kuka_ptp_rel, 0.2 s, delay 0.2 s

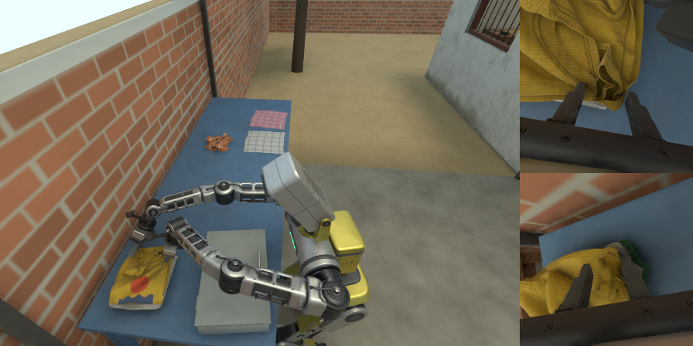R joints 93 13 -96 26 -67 55 24, 734 -144 63, 50 36 -78, -14 -86 -49, 38. L joints 99 -15 -102 39 93 -68 48, 596 -120 58, 37 -14 -92, -16 -98 8, 54. Torso joints 240. Base. Camera 298 552 1013, -10 -76 -65, -99 14 -1

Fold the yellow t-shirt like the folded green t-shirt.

R: PTP_REL {A1 0.38, A2 1.30, A3 -0.63, A4 1.97, A5 -0.73, A6 -0.09, A7 0.79}
L: PTP_REL {A1 -0.44, A2 0.15, A3 0.84, A4 0.13, A5 0.26, A6 0.93, A7 0.33}
